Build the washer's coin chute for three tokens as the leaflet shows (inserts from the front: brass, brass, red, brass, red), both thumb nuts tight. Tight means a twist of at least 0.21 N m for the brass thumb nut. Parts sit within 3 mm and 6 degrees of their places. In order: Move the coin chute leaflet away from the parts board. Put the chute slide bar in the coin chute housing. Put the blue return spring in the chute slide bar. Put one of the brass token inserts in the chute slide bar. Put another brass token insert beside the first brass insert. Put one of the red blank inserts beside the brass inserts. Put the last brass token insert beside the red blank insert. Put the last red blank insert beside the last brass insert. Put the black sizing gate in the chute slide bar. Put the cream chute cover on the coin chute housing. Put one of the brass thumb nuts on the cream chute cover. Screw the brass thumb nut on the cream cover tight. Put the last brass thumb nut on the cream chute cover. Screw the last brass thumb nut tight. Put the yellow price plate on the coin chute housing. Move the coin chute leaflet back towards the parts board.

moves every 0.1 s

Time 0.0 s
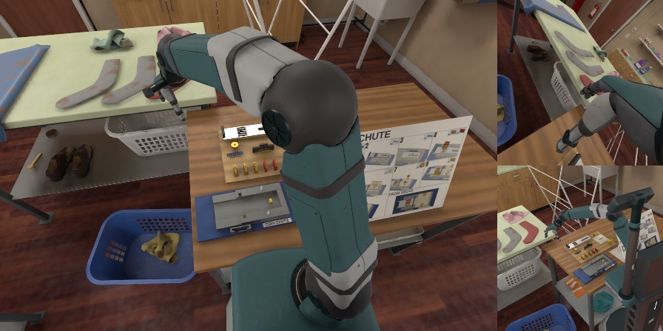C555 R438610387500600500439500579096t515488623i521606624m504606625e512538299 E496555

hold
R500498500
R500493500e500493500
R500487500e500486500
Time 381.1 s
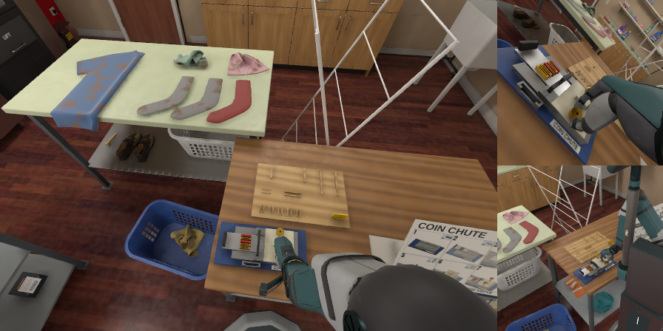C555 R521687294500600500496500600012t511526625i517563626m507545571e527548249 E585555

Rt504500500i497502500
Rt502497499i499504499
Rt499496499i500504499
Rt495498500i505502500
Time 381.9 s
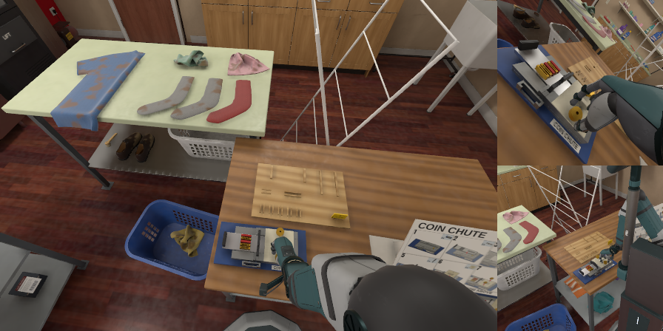C555 R521687294500600500496500600009t498529624i531561626m507545571e527548249 E585555

Rt505512499i496489498
Rt511514499i492486496
Rt513510499i493490496
hold
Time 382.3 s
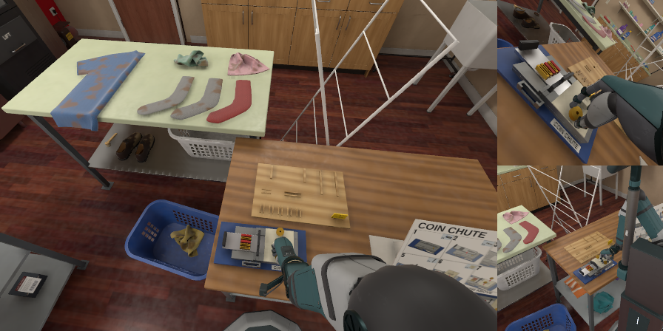C555 R521687294500600500496500600004t501531625i528557626m507545571e527548249 E585555

Rt512509498
Rt512510498i494491496
Rt513511497i494490495
Rt513513496i494490495
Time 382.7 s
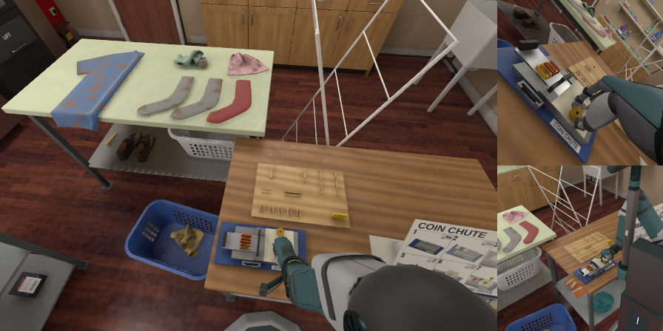C555 R521687294500600500496500600010t506528625i523560626m507545571e527548249 E585555

Rt512514496i494489495
Rt511515496
Rt510515496i497487496
Rt503500499i497501500
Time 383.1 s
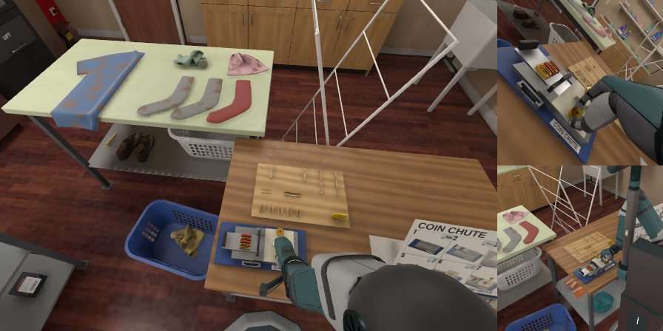C555 R521687294500600500496500600012t514527625i516563626m507545571e527548249 E585555

Rt502497499i499504500
Rt501496500i500505500
Rt497498500i503503500
Rt491500500i508500500
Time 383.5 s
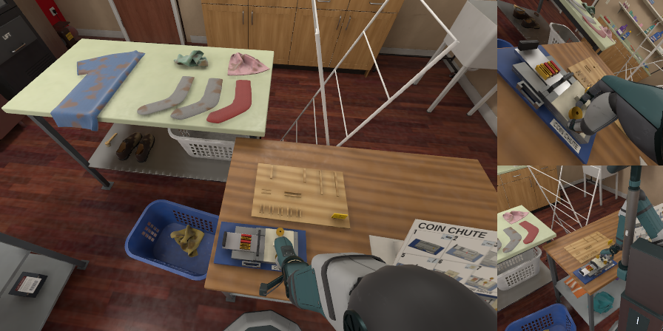C555 R521687294500600500496500600018t513523624i517567626m507545571e527548249 E585555

Rt486505500i513496500
Rt486508500i513493500
Rt492509500i507492500
Rt502511499i499490498
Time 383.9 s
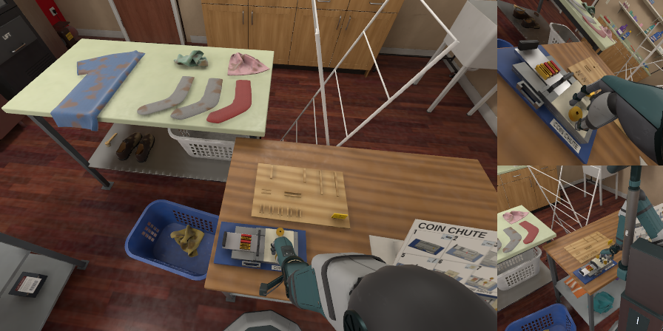C555 R521687294500600500496500600006t498531624i531560626m507545571e527548249 E585555

Rt509513498i493487496
Rt512513498i493487495
Rt513508500i495491497
Rt513508500i495491497
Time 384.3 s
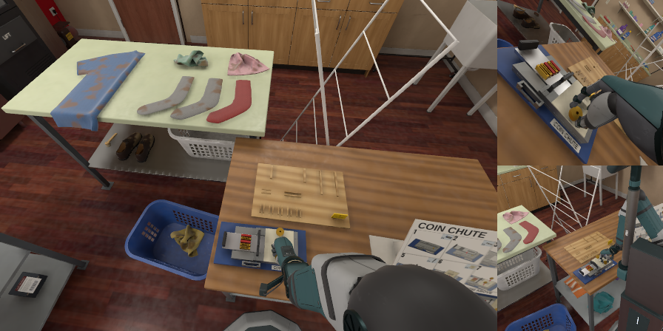C555 R521687294500600500496500600003t501533624i528556625m507545571e527548249 E585555

Rt513508498i494492496
Rt513509498i493491496
Rt514510497
Rt513512496i494490495
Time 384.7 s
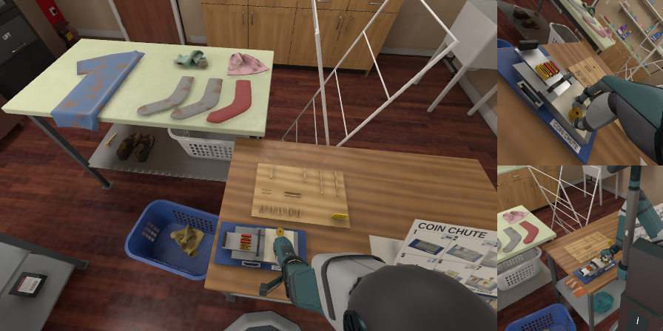C555 R521687294500600500496500600009t506528625i522560626m507545571e527548249 E585555

Rt513514496
Ri496488496
Rt510515496
Rt503498499i498503500
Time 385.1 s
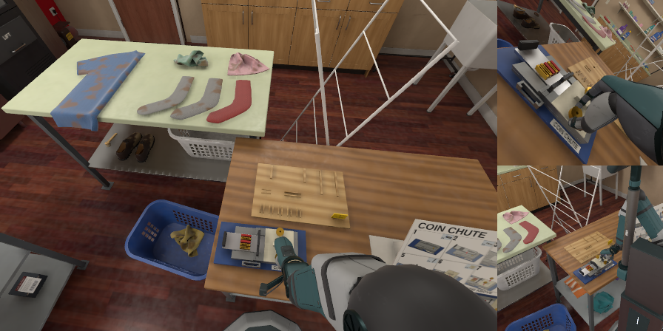C555 R521687294500600500496500600012t513527625i515563626m507545571e527548249 E585555

Rt502495500i500505500
Rt499496500i501505500
Rt494498500i506502500
Rt488503500i512498500
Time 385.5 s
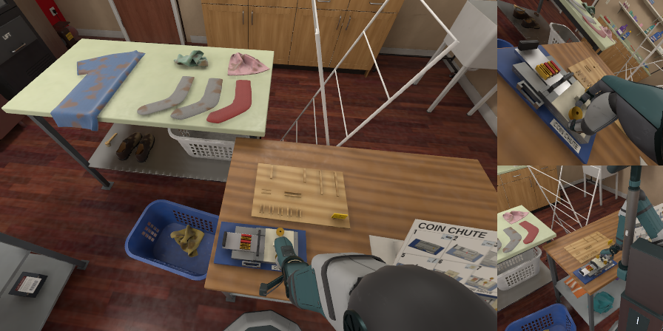C555 R521687294500600500496500600018t510523624i519567626m507545571e527548249 E585555

Rt485507500i514493500
Rt489509500i510492500
Rt498510500i502491499
Rt507512499i495488497
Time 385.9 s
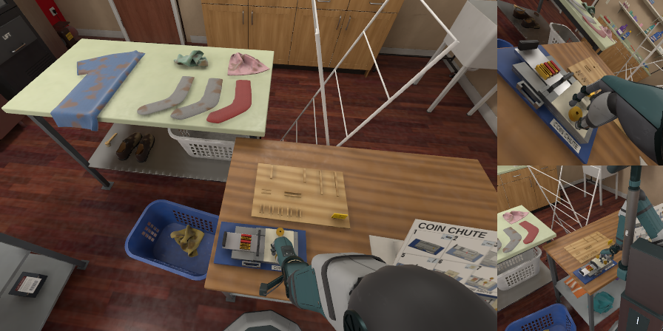C555 R521687294500600500496500600004t499532625i530558625m507545571e527548249 E585555

Rt511513498i492486496
Rt513508499i494490497
hold
R500500500t513508499i495491496
